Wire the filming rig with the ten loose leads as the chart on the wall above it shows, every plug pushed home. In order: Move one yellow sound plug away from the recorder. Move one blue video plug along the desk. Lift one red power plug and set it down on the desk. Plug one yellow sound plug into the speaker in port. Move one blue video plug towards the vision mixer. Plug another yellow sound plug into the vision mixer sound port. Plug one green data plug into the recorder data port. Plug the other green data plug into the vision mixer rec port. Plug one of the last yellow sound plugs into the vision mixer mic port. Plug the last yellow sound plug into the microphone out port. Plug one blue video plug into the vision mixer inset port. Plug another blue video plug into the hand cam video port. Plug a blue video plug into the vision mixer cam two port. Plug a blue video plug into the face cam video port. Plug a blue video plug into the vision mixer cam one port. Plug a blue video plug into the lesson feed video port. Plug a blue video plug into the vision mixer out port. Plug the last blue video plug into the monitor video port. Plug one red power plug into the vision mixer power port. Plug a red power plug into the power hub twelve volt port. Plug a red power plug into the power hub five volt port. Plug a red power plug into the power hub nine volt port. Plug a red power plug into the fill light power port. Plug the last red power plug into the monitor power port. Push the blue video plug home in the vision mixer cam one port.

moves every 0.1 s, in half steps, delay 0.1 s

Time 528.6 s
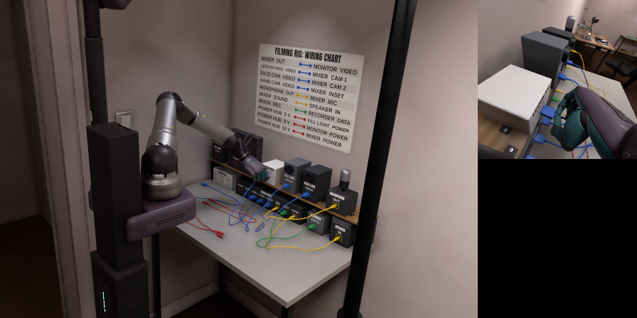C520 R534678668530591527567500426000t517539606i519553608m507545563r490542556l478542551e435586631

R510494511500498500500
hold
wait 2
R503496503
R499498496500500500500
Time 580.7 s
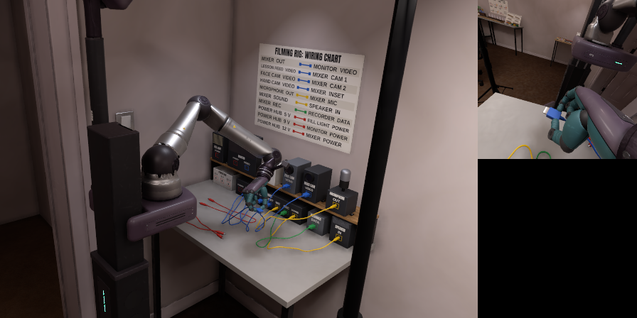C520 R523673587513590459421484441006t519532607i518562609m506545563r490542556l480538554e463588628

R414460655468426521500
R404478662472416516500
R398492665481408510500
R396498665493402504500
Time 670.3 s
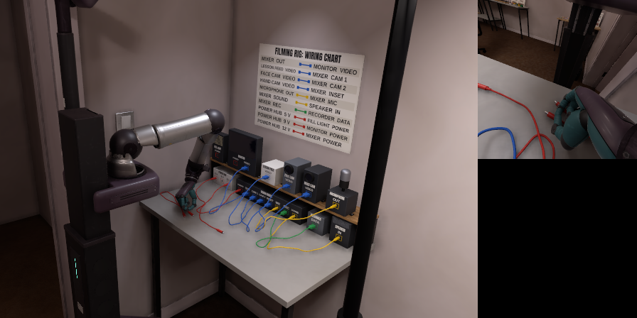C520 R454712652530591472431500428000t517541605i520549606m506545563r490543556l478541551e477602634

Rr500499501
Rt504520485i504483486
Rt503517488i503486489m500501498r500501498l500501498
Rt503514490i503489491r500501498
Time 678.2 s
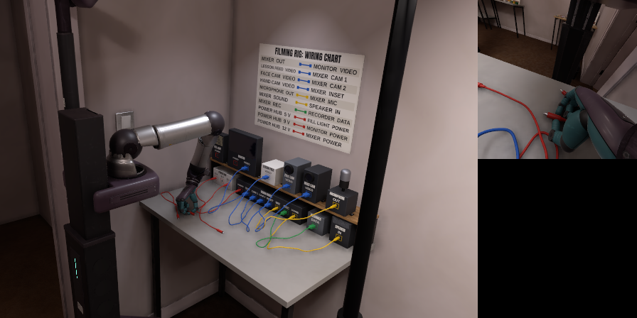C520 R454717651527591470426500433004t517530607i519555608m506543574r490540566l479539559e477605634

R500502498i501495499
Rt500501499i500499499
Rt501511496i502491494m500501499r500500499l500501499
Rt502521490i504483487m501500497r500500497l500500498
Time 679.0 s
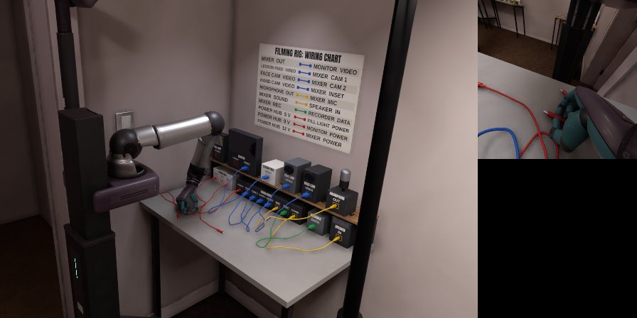C520 R454717652527591470426500433000t519534606i519553608m507543570r490540562l479539556e477605634

Rm500500497r500500497l500500498
hold
Ri507473475m500500497r500501497l500501498
hold
hold
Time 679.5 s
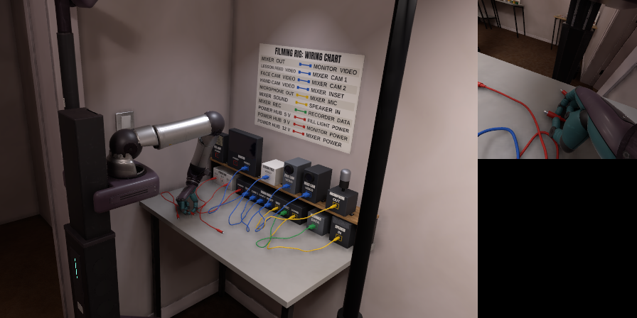C520 R454717652527591470426500433000t519535606i519553609m507543566r490540558l479540553e477605634

Rm500500498l502498502
hold
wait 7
R499494496
R499484498500498500500
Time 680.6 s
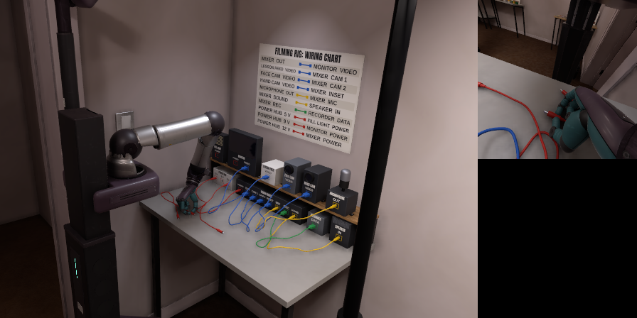C520 R454717652527591470426500433000t519535606i519553609m507543563r490541558l480538554e477605634

R501460504502494500500
R502434517502486499500
R506408536505472497500
R510392554507456496500
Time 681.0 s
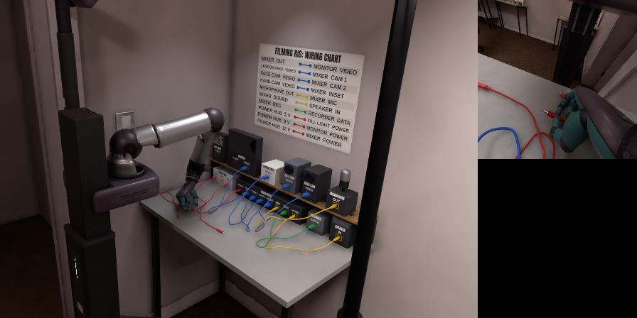C520 R455711653529592472429501430000t519535607i519553609m507543563r490541558l480538554e476601634

R510394572510438494500
R507408582514422493500
R499436590518406494500
R495460591520394494500
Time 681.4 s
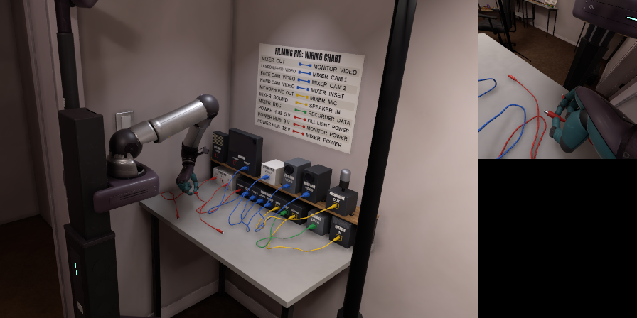C520 R456696665538592488455507411000t519535607i519553609m507543563r490541558l480538554e471589637

R492482595522388495500
R493494599523386497500
R502508605522392501500
R517522611519402505500e496508509
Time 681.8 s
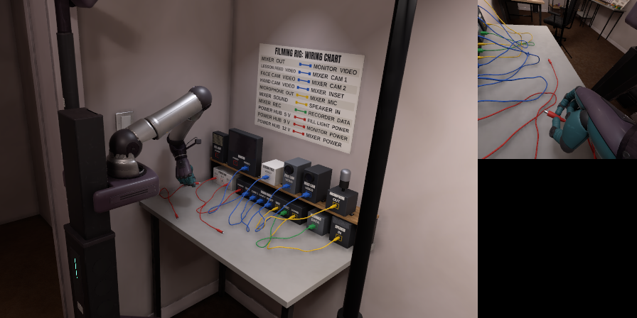C520 R456693681537590522512519403000t519535607i519553609m507543563r490541558l480538554e463582642

R539542616515418506500e510534511
R560560623513434505500
R574572624511448505500
R580576624509458504500
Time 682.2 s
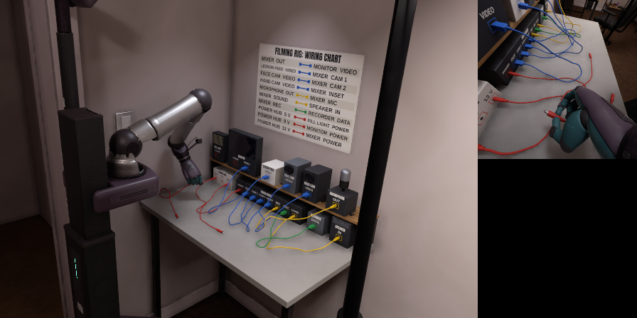C520 R461699701520589542552527419000t519535607i519553609m507543563r490541558l480538554e463585644

R576568606507468504500
R568558588506476501500
R552540559504486501500
R535526535
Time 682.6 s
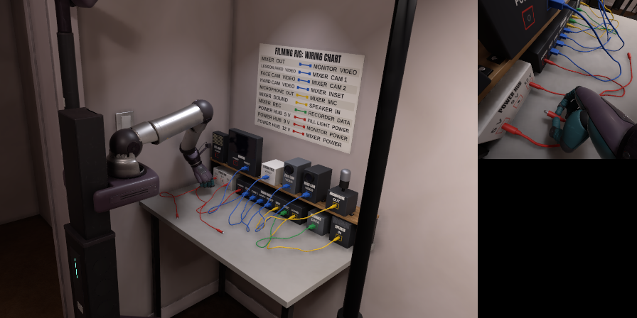C520 R471709718510588547565531430000t519535607i519553609m507543563r490541558l480538554e465597648

R521514515
hold
hold
hold
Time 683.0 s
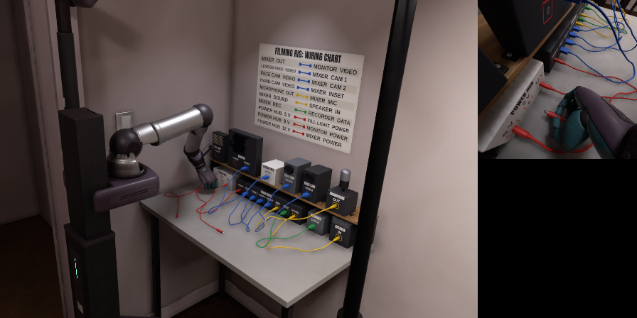C520 R475712721509587548566531431000t519535607i519553609m507543563r490541558l480538554e465601650

hold
R500498498
hold
R502498500
R507498504
R516496512
R526496520
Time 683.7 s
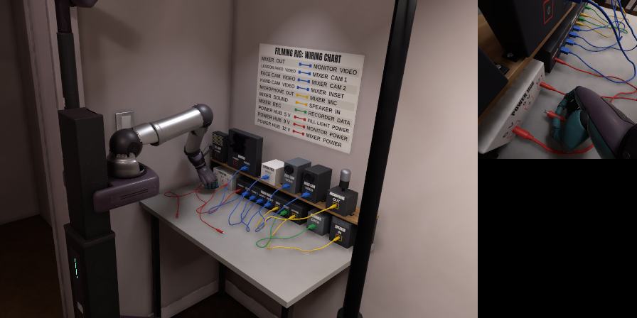C520 R475712722509587548566531431000t519535607i519553609m507543563r490541558l480538554e465601650

R531494526
R531494524
R526494520
R519496515502502499500
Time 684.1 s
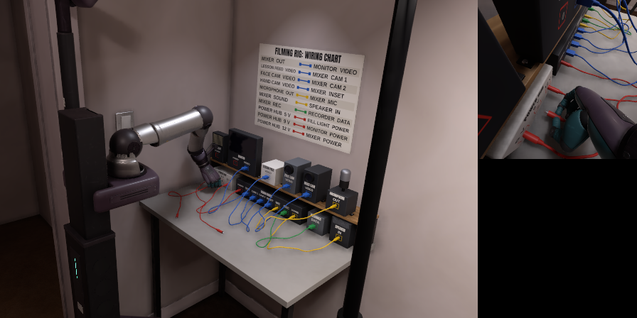C520 R479711725509587548566531431000t519535607i519553609m507543563r490541558l480538554e464603651

R514496509
R509496504503504497500
R506496501
hold
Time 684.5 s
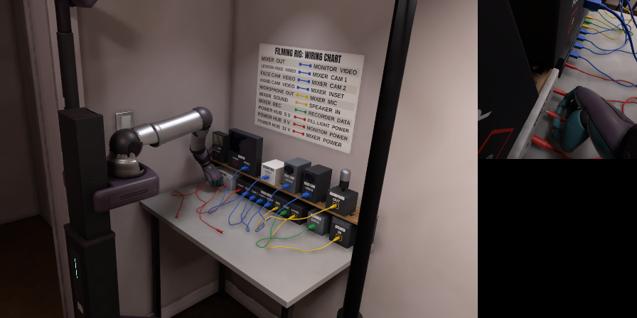C520 R482711727510587548565531431000t518535606i519553609m507543563r490541558l480538554e464605651

hold
hold
R504494501502502499500
R506492501505506497500
R508490502505510495500
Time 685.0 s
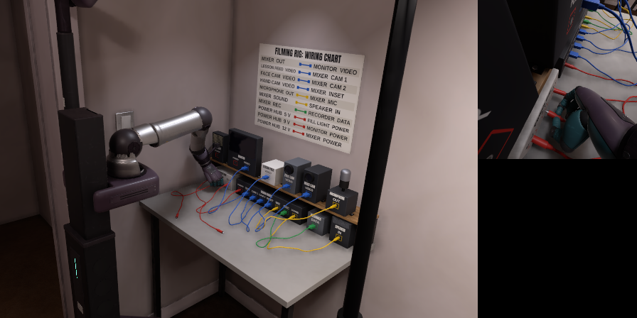C520 R482711728511587549565531430000t518535606i519553609m507543563r490541558l480538554e464605652

R511486505508512494500
R515486508505512495500
R516486510505512497500
R518486510
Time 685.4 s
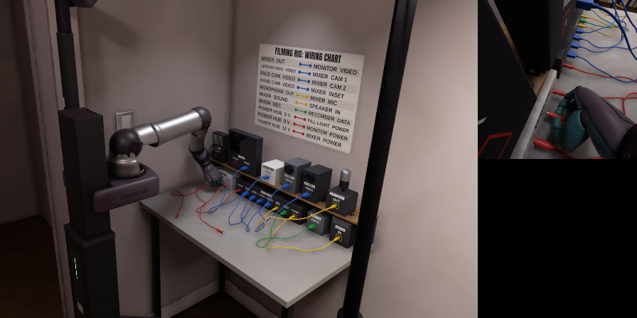C520 R482711728516585550561531428000t517536606i519554609m507543563r490541558l480538554e463605652

R518488510502506499500
R516488510
hold
hold
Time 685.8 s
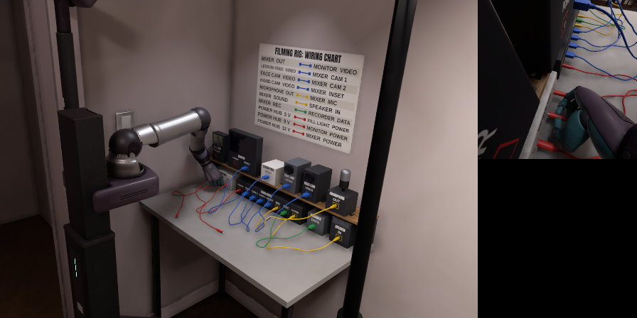C520 R483710729518585550559532425000t515536606i519555609m507543563r490541558l480538554e462606653

hold
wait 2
R512490509
R512488511
R514488511
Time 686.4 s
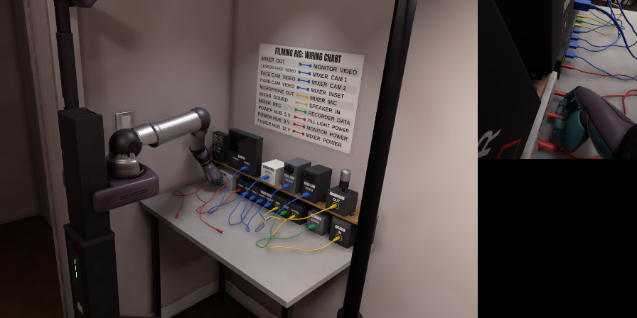C520 R484710729518585550558531425000t514536606i519555609m507543563r490541558l480538554e462606653

hold
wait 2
R504494501
R499498498
R495500495500500500500
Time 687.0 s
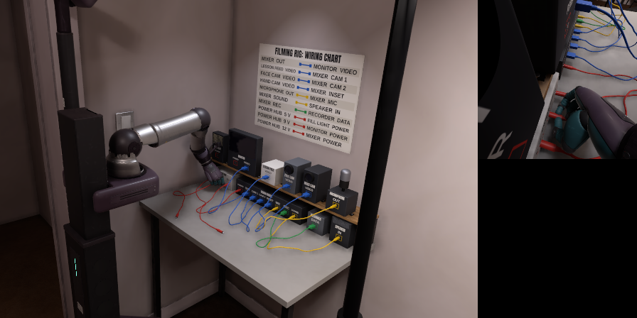C520 R484710729518585550558531425000t515537606i518555609m507543563r490541558l480538554e462606653

R494500492
hold
hold
hold
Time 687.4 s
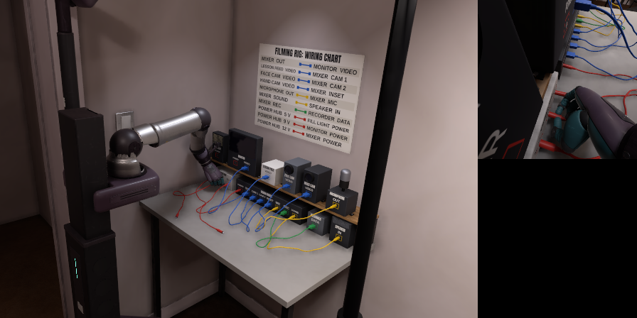C520 R484710729518585550558531425000t516536606i519555609m507543563r490541558l480538554e462606653

Rt504520486i505477482l499500500
Rt501507496i502491495l499500500
Rt500499500i500501500l501500500
R497498495t499497500i499503500l501500500
Rt499495500i498505500
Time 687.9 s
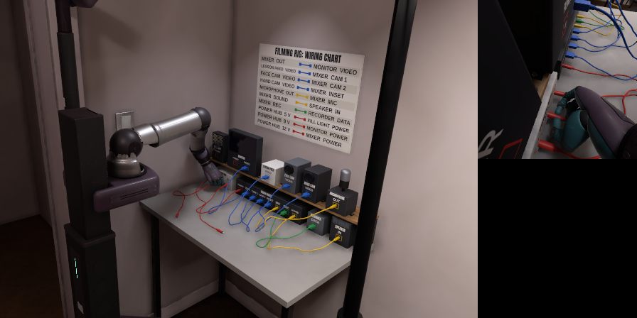C520 R484710729518585549558531425000t517535607i519555610m507543563r490541558l479538554e462605653

Rt500494500i499508499m500500505r500500502l500500503
Rt501497500i499507498m500500506r500501505
Rt501501500i499506498m500500508
Rt501503500m500500506r500500503
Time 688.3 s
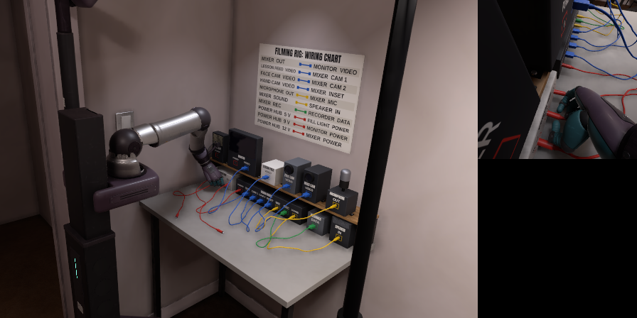C520 R483710729518585549558531425008t517529607i518562608m507543568r490541561l479538557e462605653

Rr499500502l500500501
Ri500501500m500500503r499500502l500500501
hold
Ri500499500r500500502l500501501
hold
Rl500501501
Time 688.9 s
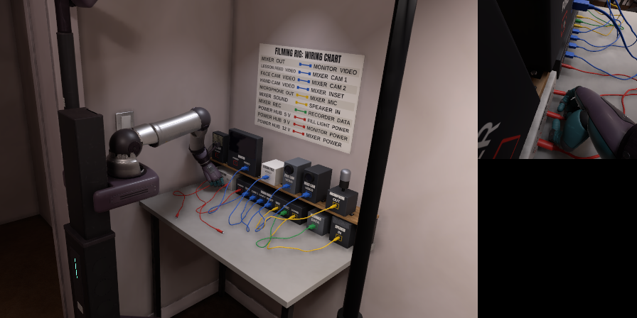C520 R483710729518585549558531425006t517532607i518563607m507543574r490541565l479538558e462606653

Ri500500501r500499501
R499494496i500500501
R496490491
R486478480i500499501
R473466465i500499500
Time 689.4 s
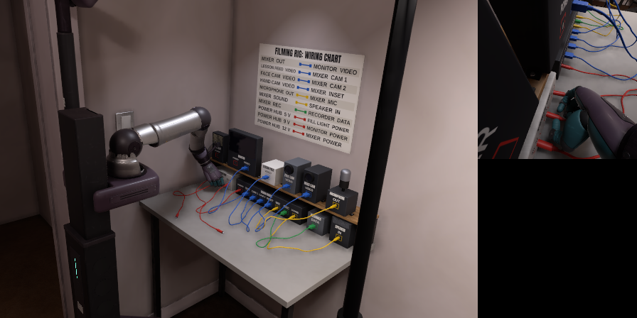C520 R483710728518585549558531425006t517532607i518563608m507543574r490540566l478539559e462605653

R453458440500502500500
R432458414498506500500
R413466387498512500500
R402476364496518499500
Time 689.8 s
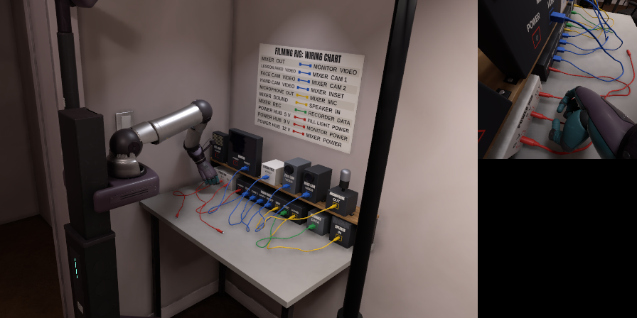C520 R476704719519585549557531424005t518532607i518562608m507543574r490540566l478539559e464597650

R404486348494526499500e502450476
R416492341492534498500
R448496338488548497500
R484498334486560499500
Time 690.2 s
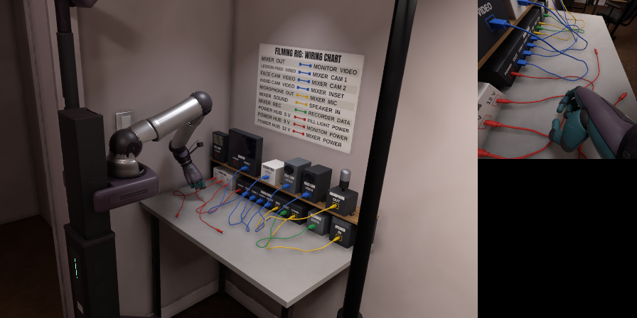C520 R462702696526586544547529416005t518532607i518562608m507543574r490540566l478539559e464588646

R523498333482574498500
R554500332480586499500
R572500332477592503500
R581500332476596505500
